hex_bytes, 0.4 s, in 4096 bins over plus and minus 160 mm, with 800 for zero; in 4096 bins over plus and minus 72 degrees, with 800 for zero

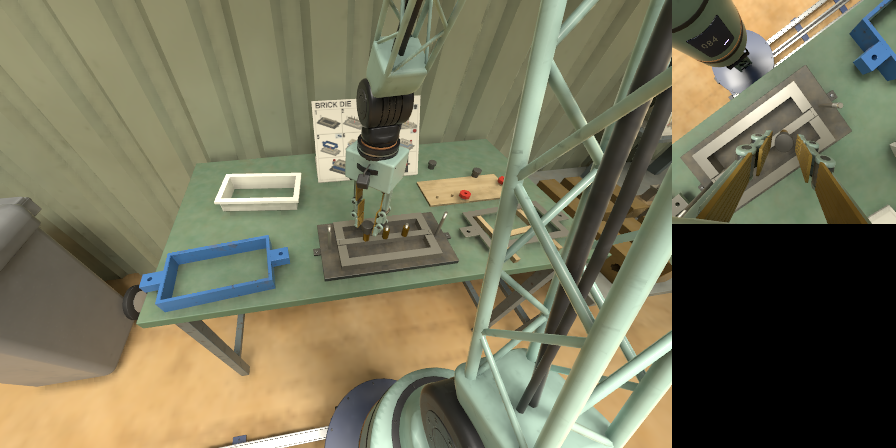R 93 533 486, 1 100 0, -82 1 58, 47. Base. Head -11 48. Camera 648, 0 74 67, 100 0 0

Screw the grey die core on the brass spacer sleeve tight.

8008008007F97FC48BE09800800800800800
